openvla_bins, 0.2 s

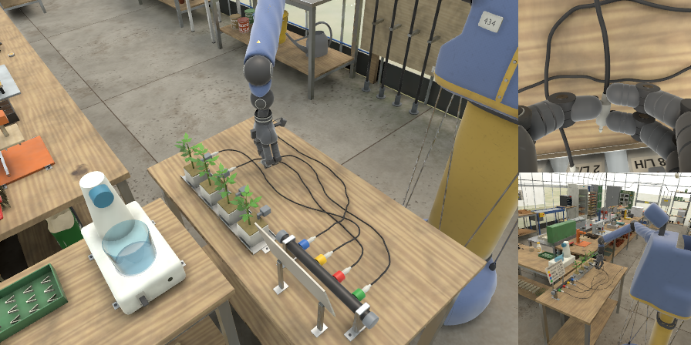R 28 -42 1380, 7 74 66, 43 58 -69, 3, tips 0 -14 158, 15 11 159, -15 12 160. Base. Camera 1849, -8 -73 -67

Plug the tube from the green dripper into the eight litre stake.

128 145 111 126 107 108 1 128 128 128 128 128 128 128 128 128 128 128 128
